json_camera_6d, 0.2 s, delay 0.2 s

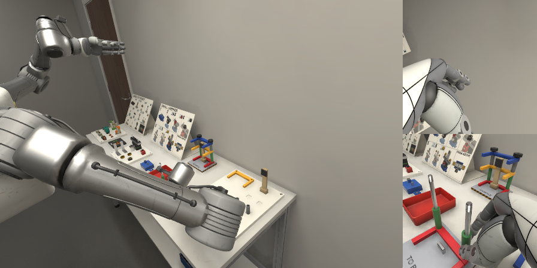R -125 241 949, -39 74 56, 35 -44 83, 1, tips 17 38 134, 18 63 135, 7 49 67, -12 46 60. L -353 -380 873, 99 -3 11, 11 30 -95, 104, tips 9 10 133, 25 -112 135, 7 -113 135, -11 -113 131. Base. Camera 684, -9 -90 -42
{"right": {"position": [-0.125, 0.241, 0.949], "rotation": [-0.853, -0.514, 0.088, 0.351, -0.440, 0.827], "gripper": 0.001, "thumb": [0.017, 0.038, 0.134], "index": [0.018, 0.063, 0.135], "middle": [0.007, 0.049, 0.067], "ring": [-0.012, 0.046, 0.060]}, "left": {"position": [-0.353, -0.380, 0.873], "rotation": [0.002, -0.954, -0.301, 0.110, 0.300, -0.948], "gripper": 0.104, "thumb": [0.009, 0.010, 0.133], "index": [0.025, -0.112, 0.135], "middle": [0.007, -0.113, 0.135], "ring": [-0.011, -0.113, 0.131]}, "base": [0.000, 0.000, 0.000]}

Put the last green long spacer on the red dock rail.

{"right": {"position": [-0.123, 0.257, 0.956], "rotation": [-0.853, -0.514, 0.090, 0.353, -0.441, 0.825], "gripper": 0.000, "thumb": [0.020, 0.057, 0.127], "index": [0.021, 0.044, 0.128], "middle": [0.007, 0.049, 0.067], "ring": [-0.012, 0.046, 0.060]}, "left": {"position": [-0.353, -0.380, 0.873], "rotation": [0.003, -0.954, -0.300, 0.110, 0.299, -0.948], "gripper": 0.104, "thumb": [0.009, 0.010, 0.133], "index": [0.025, -0.112, 0.135], "middle": [0.006, -0.113, 0.135], "ring": [-0.011, -0.113, 0.131]}, "base": [0.000, 0.000, 0.000]}
